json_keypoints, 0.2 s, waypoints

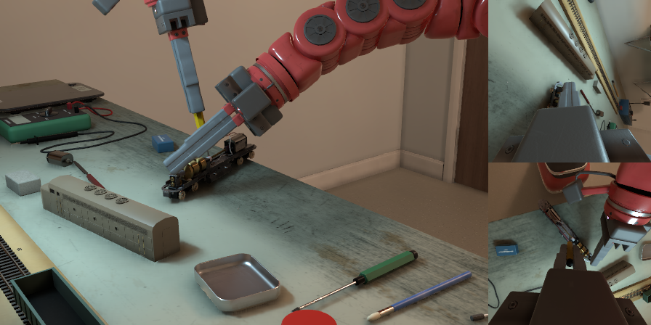R 586 -246 952, -9 22 -97, 35 92 17, 10. L 654 -185 899, 79 -23 -57, 44 -44 78, 0. Camera 991 447 1140, -54 -78 -32, -82 58 -3
{"right": {"points": [597.0, -272.4, 1069.1, 580.5, -260.2, 949.9, 591.0, -232.7, 955.0]}, "left": {"points": [558.9, -157.8, 967.6, 658.1, -189.6, 907.2, 649.4, -180.8, 891.5]}}

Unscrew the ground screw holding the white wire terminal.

{"right": {"points": [597.1, -272.4, 1068.1, 582.0, -255.7, 949.8, 589.3, -236.8, 953.3]}, "left": {"points": [559.1, -157.9, 966.1, 658.0, -189.7, 905.1, 649.2, -180.8, 889.5]}}
